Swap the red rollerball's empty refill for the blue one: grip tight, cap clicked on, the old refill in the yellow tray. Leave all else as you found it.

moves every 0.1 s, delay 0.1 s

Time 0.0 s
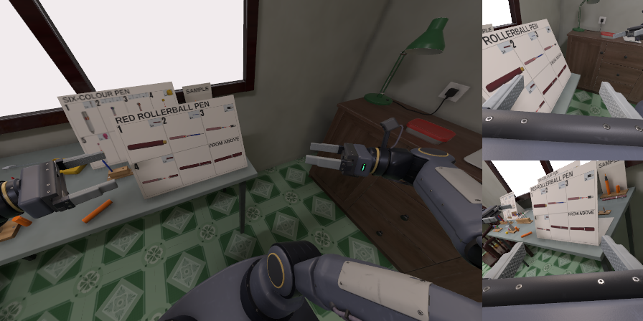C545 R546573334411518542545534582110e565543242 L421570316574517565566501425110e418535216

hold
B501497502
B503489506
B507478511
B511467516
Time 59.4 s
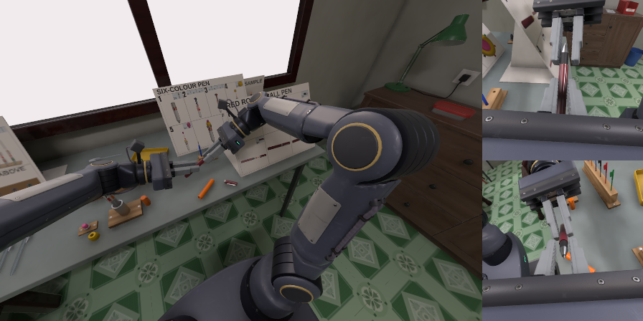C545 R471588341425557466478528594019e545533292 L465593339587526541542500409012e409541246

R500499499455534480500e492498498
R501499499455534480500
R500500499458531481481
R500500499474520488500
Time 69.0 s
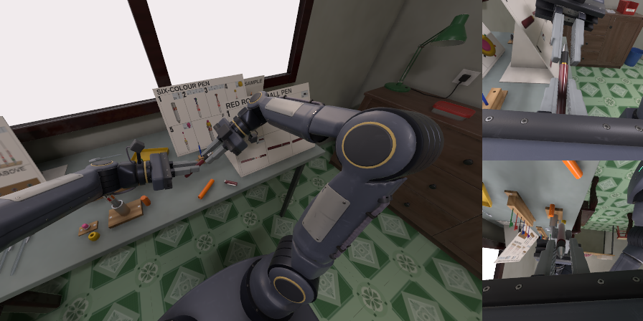C545 R471588341425557465552517416019e549534294 L465593339587526541542500409012e409541246

R500499499457533480500
R500499499455534479500e495499498
R501499499455534480500
R500499498455534480500
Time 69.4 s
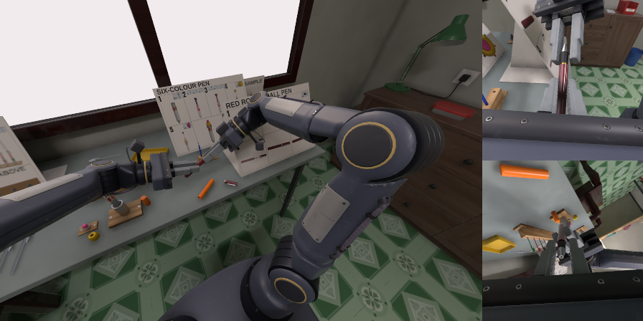C545 R471588342425557466507456411019e549534294 L465593339587526541542500409012e409541246

R500499499455534479500
R500500499455533479500
R500500499454534479500
R500499499455534480500
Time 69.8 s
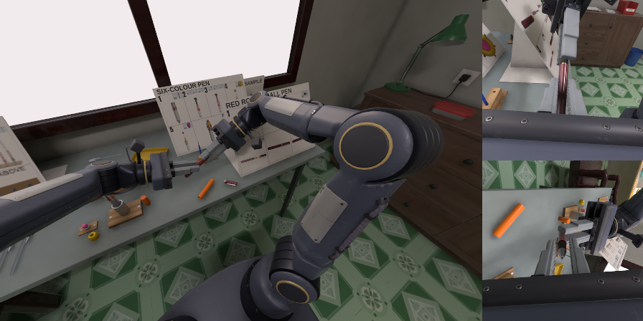C545 R471588342425557465453418467019e548533294 L465593339587526541542500409012e409541246

R500499499456534480500
R501500499455535479500e495499498
R501500499455534479500
R500499498455534480500
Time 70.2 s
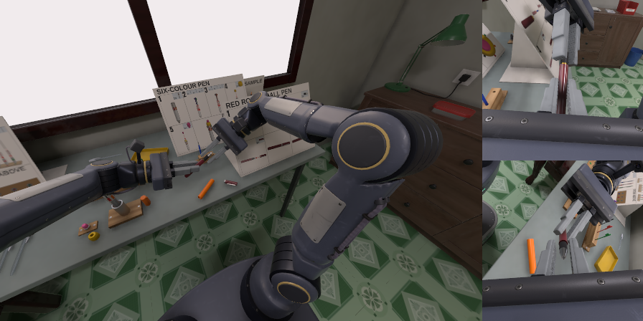C545 R471588342425557466434442549019e547533293 L465593339587526541542500409012e409541246

R500499499456534480500
R500499499456534480500
R500499499454534479500
R500499499454534479500
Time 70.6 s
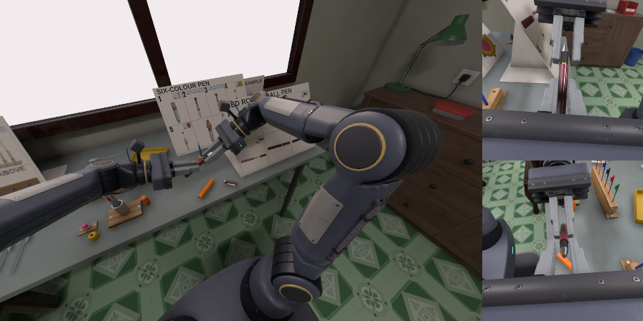C545 R471587341425557466465509593019e546533292 L465593339587526541542500409012e409541246

R500499499454535479500e492498498
R500500499455534479500
R500500499455534479500
R500499499459532481481
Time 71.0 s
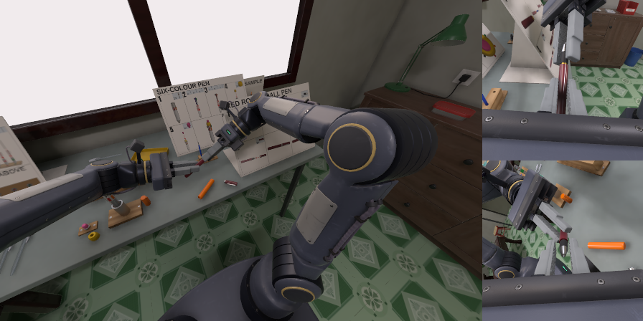C545 R471588341425557465522571567019e543532292 L465593339587526541542500409012e409541246

R501499499474520488500
R501499499491507496500
hold
hold
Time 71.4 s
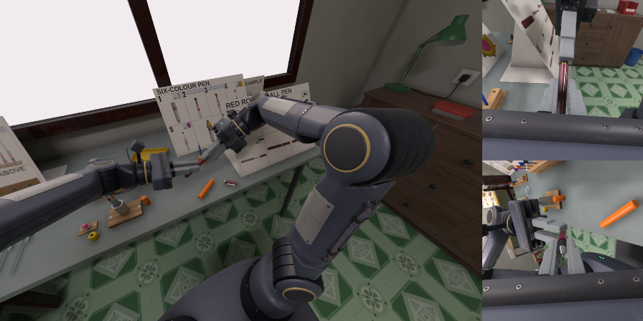C545 R471588341425556465551583524011e542532291 L465593339587526541542500409012e409541246

hold
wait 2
R500500499519486508500
R500500499537472517500
R500499499544467520500
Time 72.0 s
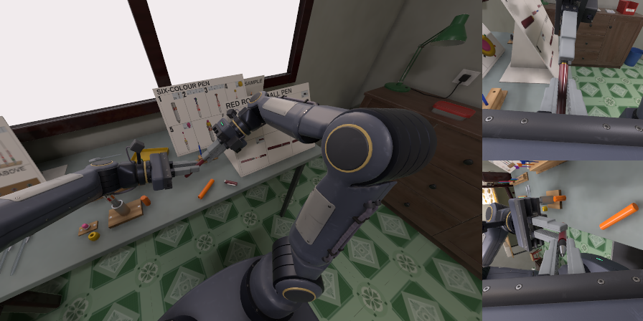C545 R471588341425557466544581538011e543532292 L465593339588526541542500409012e409541246

R500499499545466521500
R500499499545466521500
R500499499545466521500
R500498498546465521500
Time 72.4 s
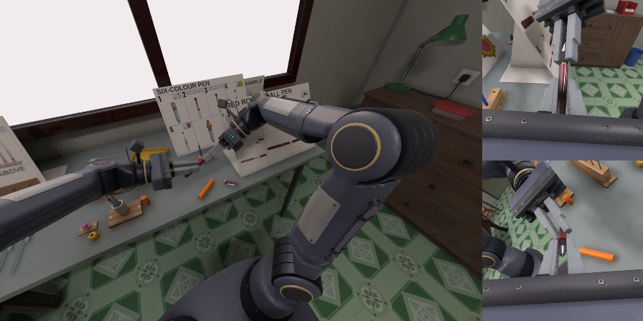C545 R471588342425557466491542590011e545533293 L465593339588526541542500409012e409541246

R500498498545466521500
R500499498545465522500e499500500
R500499498545465521500
R499499498544466521500
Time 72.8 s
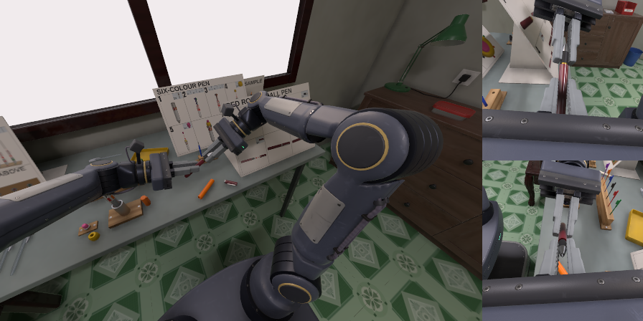C545 R471588342425557466442470576011e546533293 L465593339588526540541500409012e409541246

R500498498546465522500
R500499498545465521500
R500499497544466520500
R500499497545465521500
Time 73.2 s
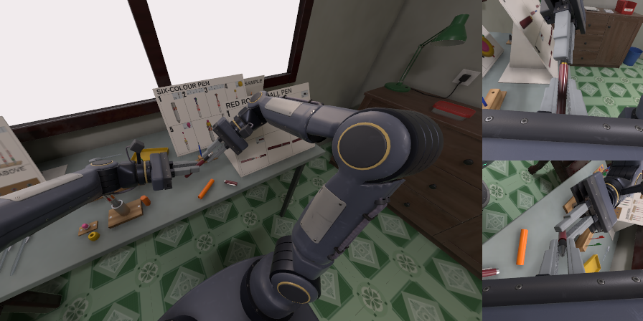C545 R471587342425557466438421504011e547533293 L465593339588526540541500409012e409541246

R501499497545465521500
R501499498545465521500
R500500498545466521500
R500500498546465521500
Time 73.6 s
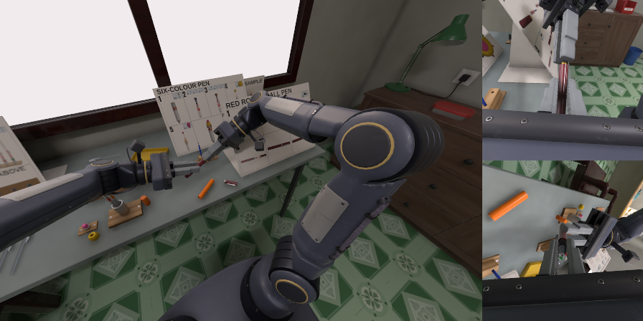C545 R471587342425557466480432430011e549534294 L465593339588526540541500409012e409541246

R501499498546465521500
R501500498544466520500
R501500498542468519500
R503499499527480512500
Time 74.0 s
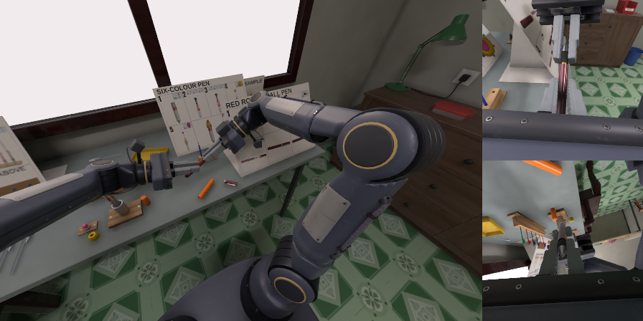C545 R471587342425556466537493407011e550534294 L465593339588526540542500409012e409541246

R504498500511492505500
R504498500
R502499500
R501499499499500499500
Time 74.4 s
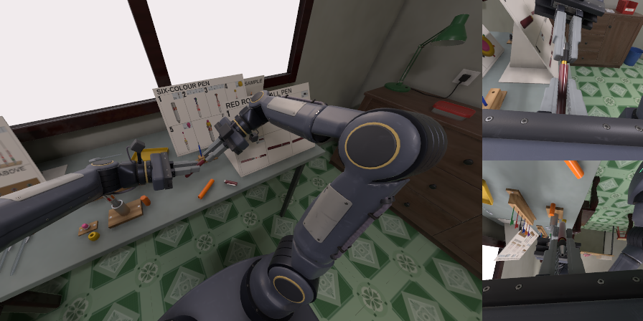C545 R472587342425556466553520417011e550534294 L465593339588526540542500409012e409541246

R501500499
hold
R502499499
R507495502
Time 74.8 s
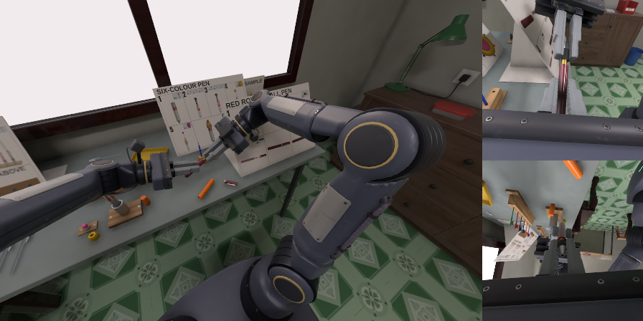C545 R472587342425556465553519417011e550534294 L465593339588527541542500409012e409541246

R513490505
R516487506
R514486507500501499500
R503485509498504493500
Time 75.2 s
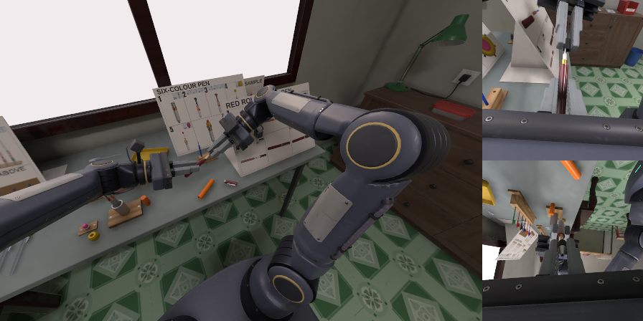C545 R477583344425557465553519417011e551534294 L465593339587526541542500409012e409541246

R490483511496508485500e483498505
R472482511494511481500
R458482512494513479500
R455491513495516478500
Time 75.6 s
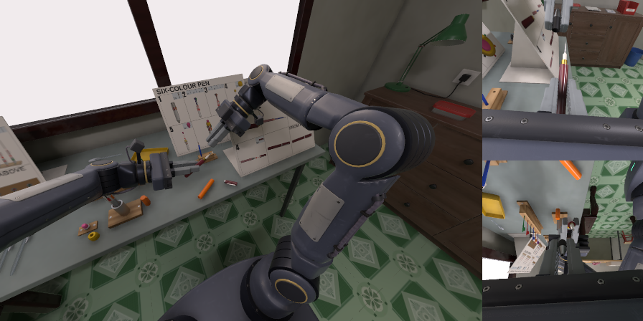C545 R473576349433568469546505411011e545533296 L465593339587526541542500409012e409541246

R458501513496518476500
R476522513497520477500
R494542512498520478500
R508553511500520480500e477502497
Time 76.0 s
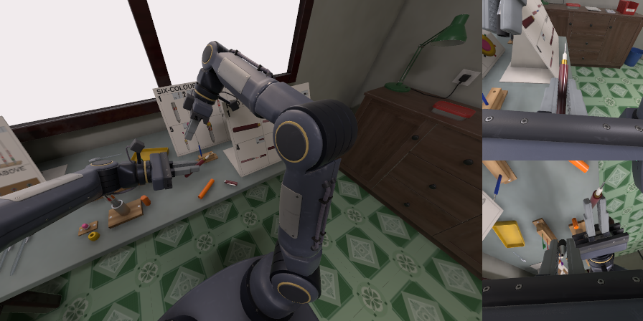C545 R457578355454586479521487403011e525534301 L465593339587526541542500409012e409541246

R513554509501518482500e479502495
R515554509502517483500e479503497
R515555509503518483500e476505499
R514554509504518484500e472507499
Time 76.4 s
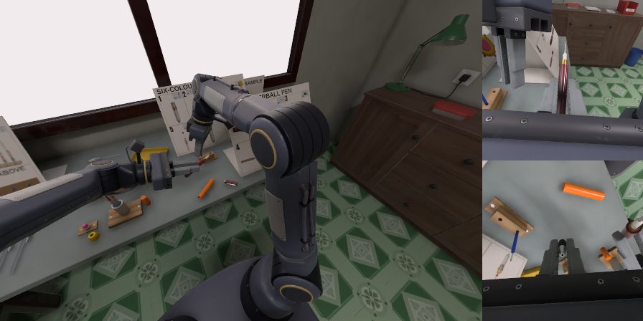C545 R461602360475596489489486402011e516536299 L465593339587526541542500409012e409541246

R514552508504517485500e468509499
R511542506504514488500e471509499
R507532503504511491500e477509499
R503519501503506495500
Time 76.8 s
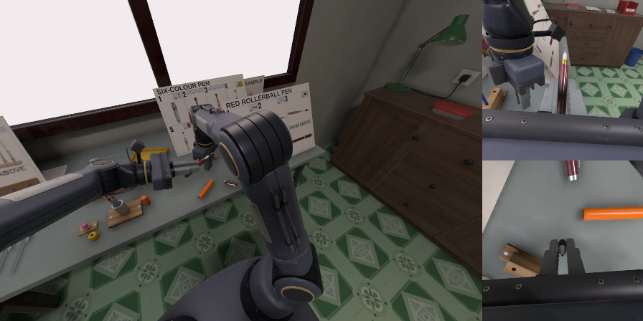C545 R466624363495600498463496407011e504539299 L465593339587526541542500409012e409541246

R501510500501502498514
R501503499500500500513
hold
hold
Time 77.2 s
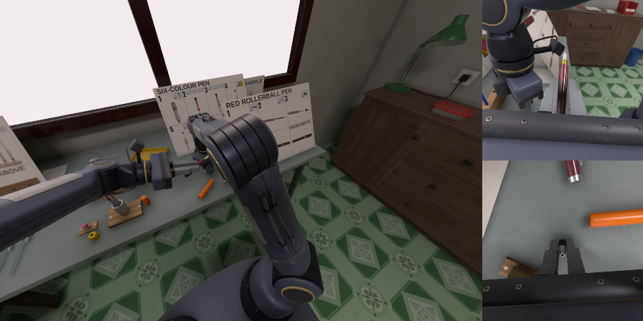C545 R467629364500600500458500409011e500541299 L465593339587526541542500409012e409541246

hold
R500499500
hold
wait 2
R500488499
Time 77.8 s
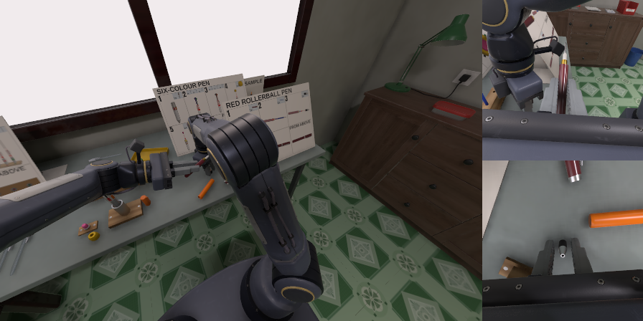C545 R467629364500600500458500409024e500541299 L465593339587526541542500409012e409541246

R500475499500502501494
R500463499502510504500
R500457499504520507500
R500449498504527510500e519487479
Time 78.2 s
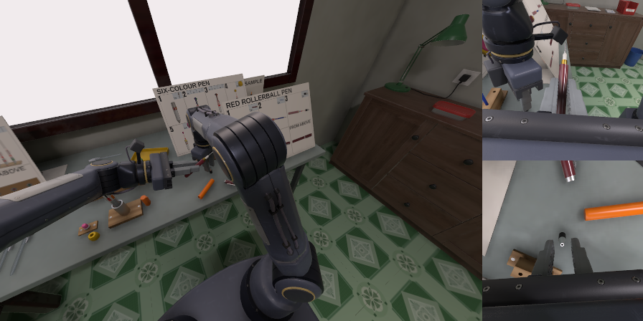C545 R467620364497600501453500412024e504538296 L465593339588526541542500409012e409541246

R501446497503529511500e520489478
R500444497503530512500e521490480
R500443497502530513500e521492482
R500441496500530515500e520493483
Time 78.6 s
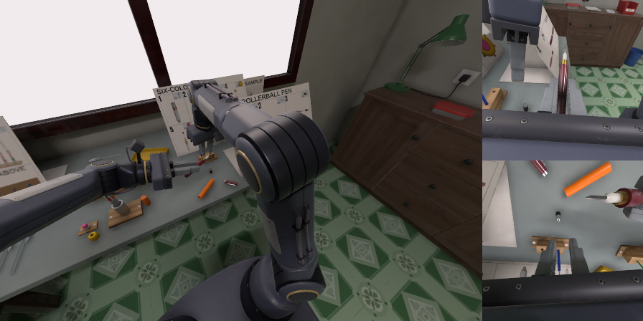C545 R467597363484598511421494439018e513533287 L465593339588526541542500409012e409541246

R502445494499530516500e520495483
R506451485498532518500e530495477
R511462476497531518500e545495474
R514479472496526516500e546497473
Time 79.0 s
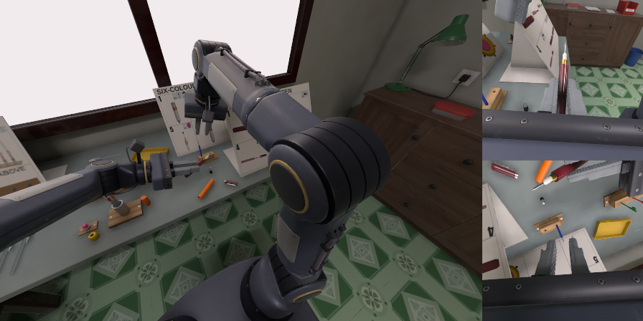C545 R468574360468592522406472480018e524531279 L465593339588526541542500409012e409541246

R513497473496519513500e526501468
R510512474495519513500e508504456
R510521474495521516500e497507448
R511526478494521516500e486510448
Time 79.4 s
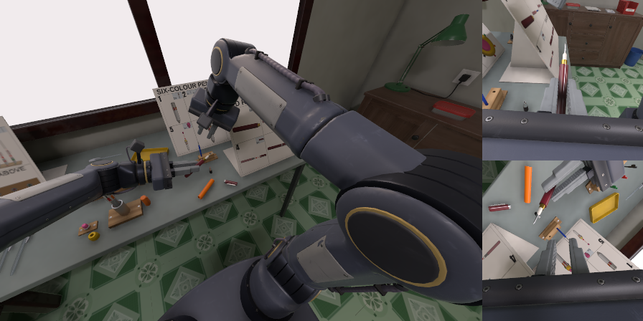C545 R473571349457586529413452514018e536531264 L465593339588526541542500409012e409541246

R509526486495517514500e481510461
R505522492496513510500e484508476
R502511496498506505500e492504490
hold
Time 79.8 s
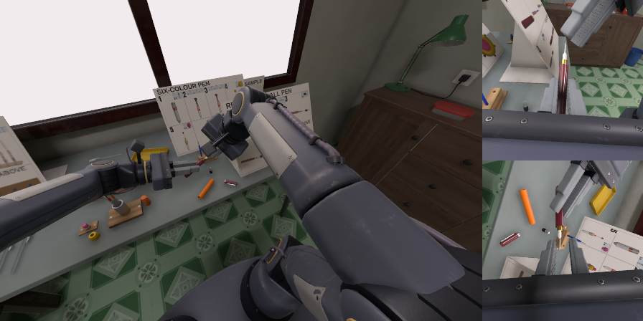C545 R476582342448578535432437538018e531535247 L465593339587526541542500409012e409541247

hold
hold
R498505502500500499500e491500502
R495511506e484500504
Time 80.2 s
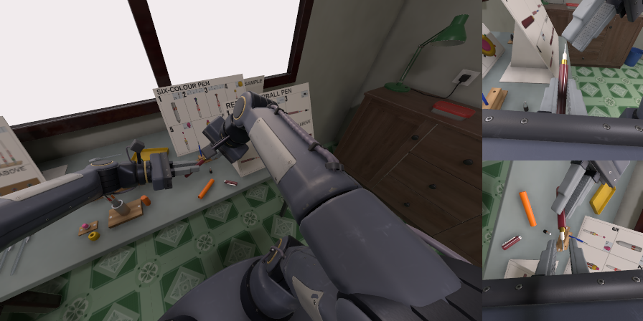C545 R476583342448578536433437539018e530535246 L465593339587526541542500409012e409541247

R494511506e487499505
R496507503
hold
hold
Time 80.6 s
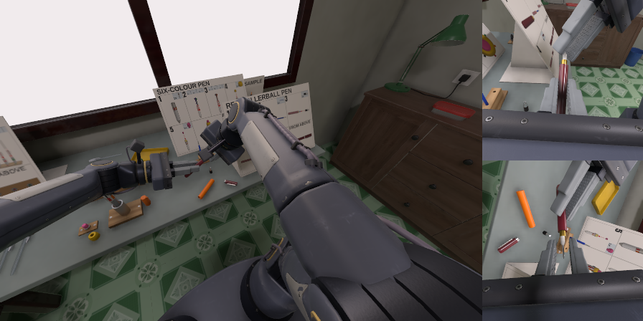C545 R474587344448578536433438540018e525535248 L465593339587526541542500409012e409541247

R501499499500501500500
R500499499500501500482
hold
hold
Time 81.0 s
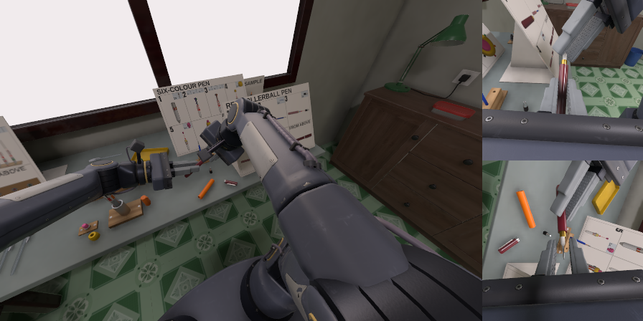C545 R473587344449578536433438540017e525535248 L465593339587526541542500409012e409541247

hold
hold
R501500500
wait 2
R508494503
R516488506
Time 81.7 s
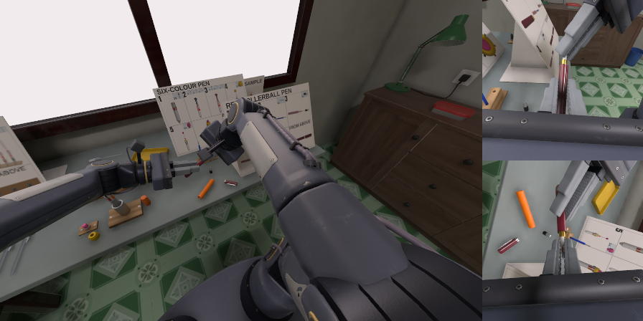C545 R473587344449578536433437540004e525535248 L465593339587526541542500409012e409541247

R520485508
R520485508
R519485508
R519485508e500498506
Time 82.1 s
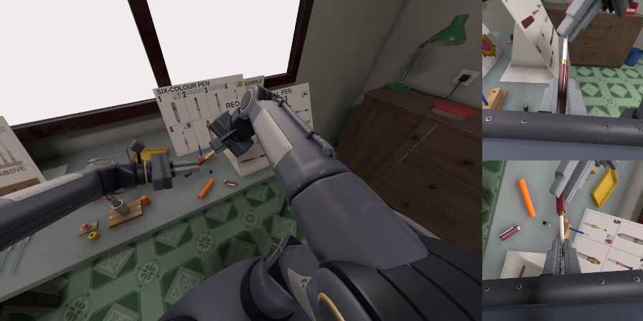C545 R481581348449578536433437540004e527534250 L465593339587526541542500409012e409541247

R519486508e494499506
R517486508e495499508
R506488512498504502500
R491493517495508504500 L499499498
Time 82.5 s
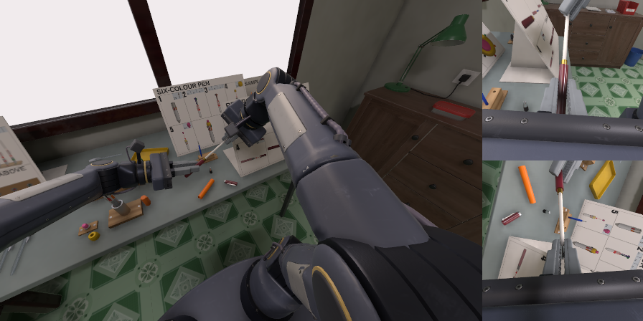C545 R488575351449578536433438540004e526533252 L465593339587526541542500409012e409541247

R473500523494510506500e495495525 L491495490
R459504525494511507500e490496528 L481491481
R452506525494512507500 L470488471
R450506526494512507500 L461487464
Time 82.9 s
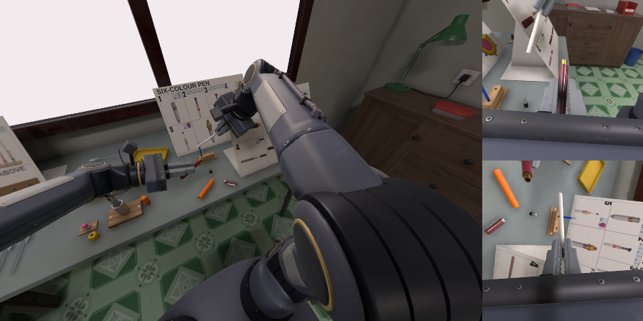C545 R479575361448577536444437554004e523531262 L461591335587526541543500409012e409540242

R452507525495512507500 L458489463
R450510524494512507500 L456492463
R451514521494511507500 L456496464
R451518519494511507500 L456497465
